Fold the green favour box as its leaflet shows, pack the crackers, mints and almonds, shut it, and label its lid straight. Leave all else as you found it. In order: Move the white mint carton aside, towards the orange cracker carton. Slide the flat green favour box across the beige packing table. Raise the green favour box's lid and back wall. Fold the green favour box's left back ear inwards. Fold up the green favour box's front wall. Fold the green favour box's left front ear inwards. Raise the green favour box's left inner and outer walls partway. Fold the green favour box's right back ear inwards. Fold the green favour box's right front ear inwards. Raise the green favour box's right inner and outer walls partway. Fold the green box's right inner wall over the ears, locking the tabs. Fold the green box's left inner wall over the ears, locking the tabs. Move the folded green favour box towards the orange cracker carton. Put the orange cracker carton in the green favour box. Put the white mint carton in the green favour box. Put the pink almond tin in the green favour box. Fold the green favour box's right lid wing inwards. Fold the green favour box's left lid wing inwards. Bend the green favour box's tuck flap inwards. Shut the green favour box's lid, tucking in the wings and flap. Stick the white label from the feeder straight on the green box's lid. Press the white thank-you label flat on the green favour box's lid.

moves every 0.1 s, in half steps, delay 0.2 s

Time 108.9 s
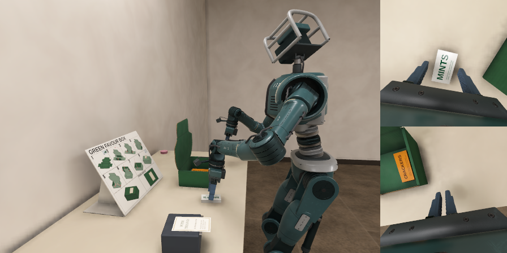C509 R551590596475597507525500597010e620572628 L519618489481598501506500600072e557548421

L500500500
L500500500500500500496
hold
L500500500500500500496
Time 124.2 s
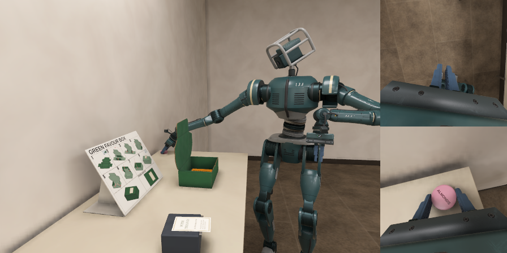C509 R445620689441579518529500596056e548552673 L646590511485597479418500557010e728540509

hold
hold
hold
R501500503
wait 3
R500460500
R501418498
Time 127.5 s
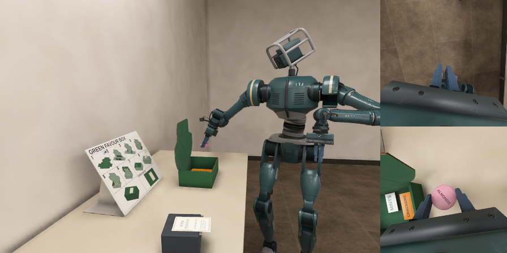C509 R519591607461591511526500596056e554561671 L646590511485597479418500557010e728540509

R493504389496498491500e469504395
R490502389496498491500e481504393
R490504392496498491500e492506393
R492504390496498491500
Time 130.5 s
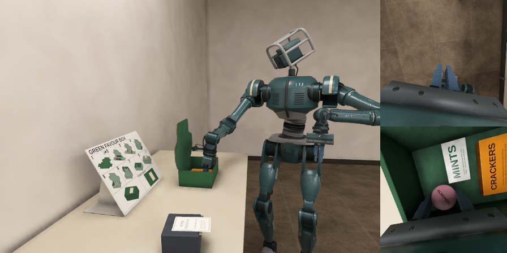C509 R515619538481598505524500597056e557559603 L646590511485597479418500557010e728540509

hold
hold
hold
hold
hold
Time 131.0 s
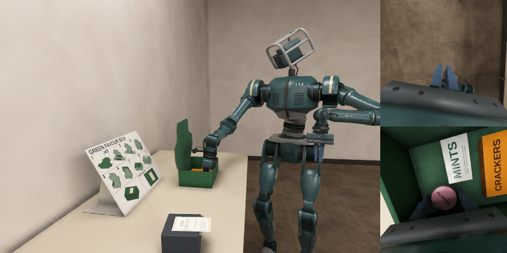C509 R515621538482598505524500597066e557559603 L646590511485597479418500557010e728540509

hold
R500498500
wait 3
R500460500e486490508
R500418500e476484511
R501394498e476478508
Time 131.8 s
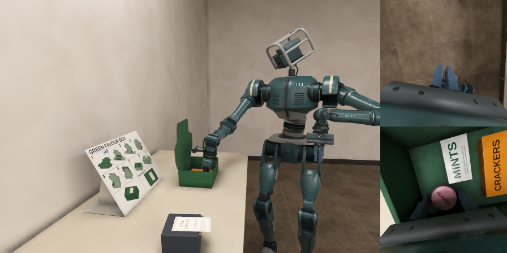C509 R515618538482598505524500597066e556559604 L646590511485597479418500557010e728540509

R503396502500500500496e478480505
R517412511500490500500
R532434520502478501500
R546468529502468501496
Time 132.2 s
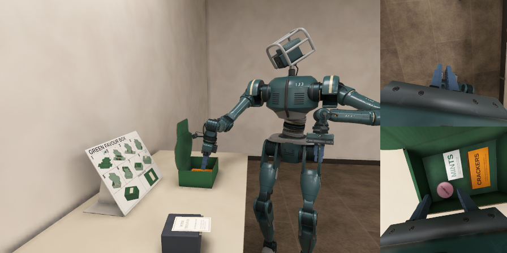C509 R516596539481598503521501598062e552555606 L646590511485597479418500557010e728540509

R551488532500464500500
R554500534500462500496
R554500534501462503500
R555502533501462503496
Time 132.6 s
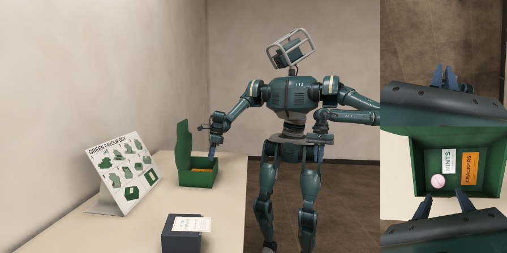C509 R526591545479598498497501600054e550560616 L646590511485597479418500557010e728540509

R555500533500462500500
R554500534500462500496
R552498533501464503500 L494500498500500500507
R553498532501464503496 L468502491497500501500
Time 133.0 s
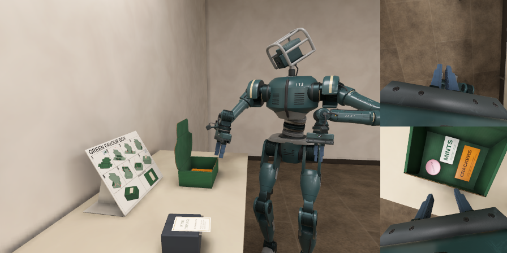C509 R536591551479597493472501596046e550563624 L646590511485597479418500557010e728540509

R555498533500462500500 L435504483495498504514
R554500534500462500496e493498545 L415506481494498506500
R554500534499462502500 L410506478492498505506
R554500534501464503496 L414504479492498505500
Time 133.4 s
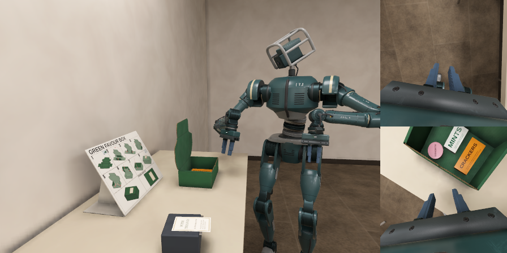C509 R549591559480597486444501583038e549565636 L635590508484596476417500556024e717544507

R555498533502464501500 L424504482494498506500
R557498534500462500496 L453504489495500504500
R553498532499464502500 L482500495
R534498521499478502496
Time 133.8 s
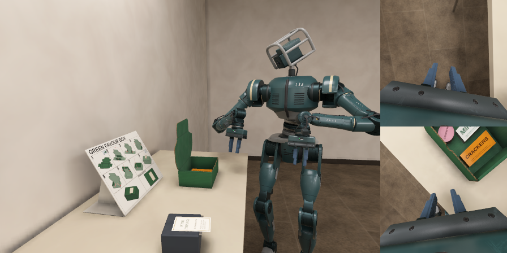C509 R559590565483597481427500568030e549564642 L620591505481594472417500555030e705547506

R512500508500492500500
R500500500501500498496
R498500499
R498500499500500500496
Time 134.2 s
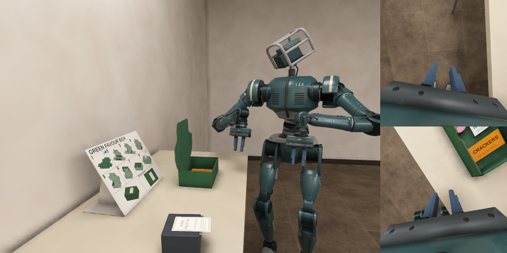C509 R564590569485597479418500557022e548564646 L619591505481594471417500556030e703547506

hold
R500500500500500500496
B502502496
R500500500500500500496 B504505489
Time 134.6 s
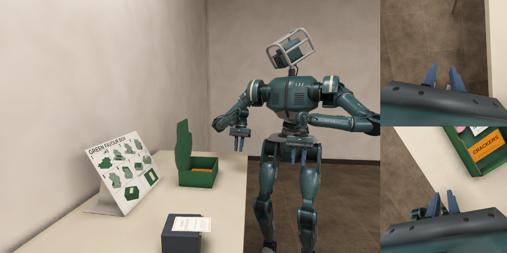C509 R564590569485597478418500557014e548564646 L619591505481594471417500556030e703547506

B507509481
B510513474
B514517466
B516520459
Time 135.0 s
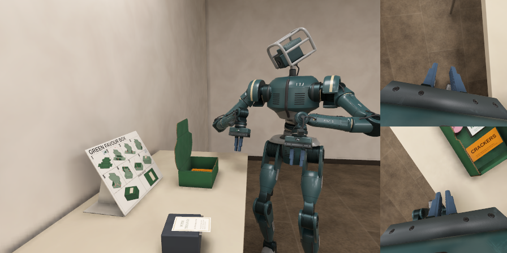C509 R563590569484596479420500560010e550564647 L616591503480594472419500559030e701547503

B519523452
B521526446
B524528440
B526530436
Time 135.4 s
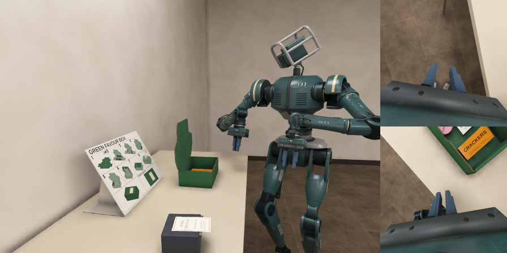C509 R560590571481596481430500571010e559564650 L603591498476594475429500570030e686547484

B528532431
B530535426
B531536423
B532536422
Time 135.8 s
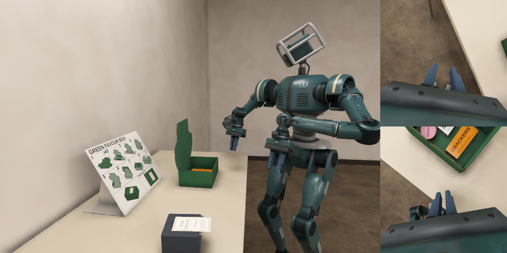C509 R557590575478596486446500584010e571564652 L584591495472594481444500583030e662547464

B533537420
B533537419
B532537420
B532537419
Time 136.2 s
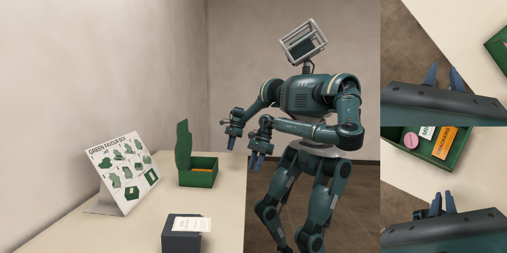C509 R554590579476597490464500593010e582564652 L564591495468594487462500592030e639547451

B532537421
B531535424
B530534427
B528532431
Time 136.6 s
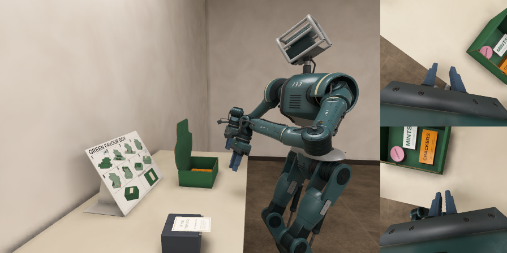C509 R552590585474597497489500599010e600564648 L539591501466594496487500599030e596547439

B526530436
B523528441
B521526446
B519523452
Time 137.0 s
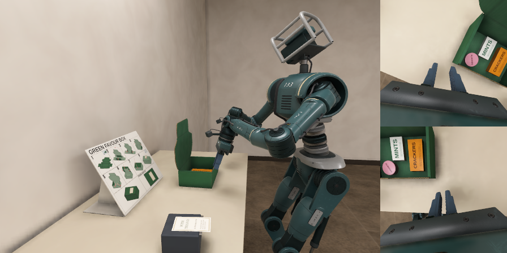C509 R551590590474597502508500600010e610564642 L523591510466594502507500600030e566547438

B516519459
B513516466
B510513474
B507509482
